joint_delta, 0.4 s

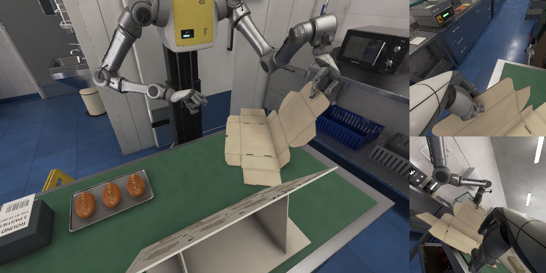R joints -17 42 -40 129 -8 -6 27, 403 -113 967, 49 49 -72, 51 50 70, 22, tips 15 24 122, 17 77 124, 7 47 80, -11 43 72. L joints 44 20 -14 94 22 -109 81, 725 212 1091, -1 -45 -89, -65 -67 35, 0, tips 18 -44 134, 25 -58 136, 6 -56 135, -11 -53 131. Torso joints 859. Base. Camera 1112 -461 1420, -70 36 -62, 47 88 -2

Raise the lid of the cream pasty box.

R500500500500500500500501t500500500i500501500m500500499r500500500 L560479451414558582372500t504462479i495526487m500509495r500506497 B500500500
